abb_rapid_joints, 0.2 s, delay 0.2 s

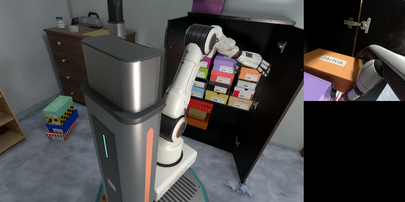R joints -7 21 88 -81 54 107, 822 -59 808, 54 -6 -84, 33 -90 28, 136, tips 22 -18 174, 30 150 176, 6 151 177, -18 151 171, -39 145 147. Torso joints 176. Base. Camera -384 -315 1227, 61 57 -55, 70 -71 4
MoveAbsJ [-6.9,21.4,88.1,-81.0,54.1,107.3], vmax, fine, tool0;
g_MoveTo 136.3;
Set_thumb [21.5,-18.3,173.8];
Set_index [29.6,150.2,176.3];
Set_middle [5.6,151.0,176.8];
Set_ring [-17.6,151.2,171.5];
Set_little [-38.8,144.9,146.9];
Set_torso [176.1];
Set_base [0.0,0.0,0.0];

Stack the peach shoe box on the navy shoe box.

MoveAbsJ [-6.8,20.1,86.8,-79.1,55.2,103.7], vmax, fine, tool0;
Set_thumb [21.4,-17.9,174.0];
Set_index [30.1,151.3,175.6];
Set_middle [5.7,150.9,177.4];
Set_ring [-17.5,151.5,171.4];
Set_little [-39.8,149.2,144.4];
Set_base [-0.2,0.0,0.0];
